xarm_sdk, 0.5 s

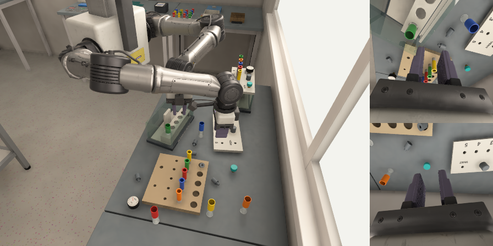R 631 -175 196, 0 0 -100, -53 85 0, 26. L 440 -135 179, 0 -1 -100, 85 53 0, 26. Base. Camera 811 -723 739, -38 64 -67, 86 51 1
right.set_servo_cartesian([631.4, -175.2, 196.0, -179.8, -0.2, -147.9])
right.set_gripper_position(237)
left.set_servo_cartesian([440.3, -134.6, 179.2, -179.8, 0.3, 122.1])
left.set_gripper_position(232)
base.move(0.0, 0.0, 0.0)

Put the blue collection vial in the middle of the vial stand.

right.set_servo_cartesian([631.5, -174.0, 195.9, -179.9, 0.0, -147.9])
left.set_servo_cartesian([440.8, -133.5, 179.5, -179.9, 0.2, 122.1])
base.move(33.8, -98.7, 9.6)
